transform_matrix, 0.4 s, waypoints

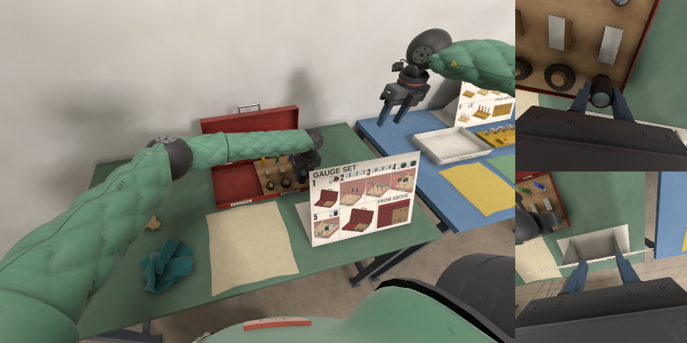R 587 -573 381, 0 -1 -100, 0 -100 1, 51. L 680 -371 58, 0 0 -100, 0 -100 0, 37. Base. Head -14 49. Camera 139 -30 794, 63 -16 -76, -25 -97 0
right matrix: 1.000 0.002 -0.002 0.587 0.002 -1.000 -0.005 -0.573 -0.002 0.005 -1.000 0.381; gripper: 0.051
left matrix: 1.000 -0.002 -0.001 0.680 -0.002 -1.000 0.000 -0.371 -0.001 0.000 -1.000 0.058; gripper: 0.037
base: 0.000 0.000 0.000
head: -0.249 0.849

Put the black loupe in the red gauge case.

right matrix: 1.000 -0.001 -0.009 0.587 -0.001 -1.000 -0.003 -0.574 -0.009 0.003 -1.000 0.381
left matrix: 1.000 0.000 0.002 0.679 0.000 -1.000 0.010 -0.372 0.002 -0.010 -1.000 0.055; gripper: 0.033
head: -0.250 0.846
